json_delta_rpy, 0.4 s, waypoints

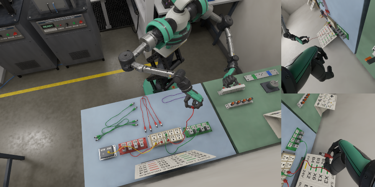R 499 -444 1220, 36 -45 -82, 79 62 1, 3, tips 18 33 107, 19 58 109, 7 45 62, -10 43 56, -22 42 51. L 597 -10 1056, 89 -42 -17, 43 90 1, 15, tips 17 -26 106, 18 -67 107, 6 -43 74, -10 -40 66, -21 -39 60. Base. Camera 539 -862 2021, -35 31 -88, 70 71 -3

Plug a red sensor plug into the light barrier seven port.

{"right": {"position": {"x": -1.0, "y": -0.6, "z": 0.2}, "rotation": {"roll": 0.1, "pitch": -0.1, "yaw": 0.0}, "grip": 0.00, "thumb": {"thumb_x": 0.9, "thumb_y": 7.4, "thumb_z": -3.2}, "index": {"index_x": 1.1, "index_y": -7.7, "index_z": -4.2}, "middle": {"middle_x": 0.0, "middle_y": -0.2, "middle_z": 0.2}, "ring": {"ring_x": -0.1, "ring_y": -0.3, "ring_z": 0.2}, "little": {"little_x": 0.3, "little_y": 0.1, "little_z": 0.2}}, "left": {"position": {"x": -0.8, "y": -0.6, "z": 0.5}, "rotation": {"roll": 0.1, "pitch": 0.0, "yaw": 0.1}, "grip": 0.16, "index": {"index_x": -0.3, "index_y": -0.9, "index_z": 0.1}, "middle": {"middle_x": -0.1, "middle_y": 0.0, "middle_z": 0.5}, "ring": {"ring_x": 0.0, "ring_y": -0.1, "ring_z": 0.1}, "little": {"little_x": 0.2, "little_y": -0.2, "little_z": 0.3}}, "base": {"forward": -7.2, "left": -87.9, "turn_left": -7.6}}
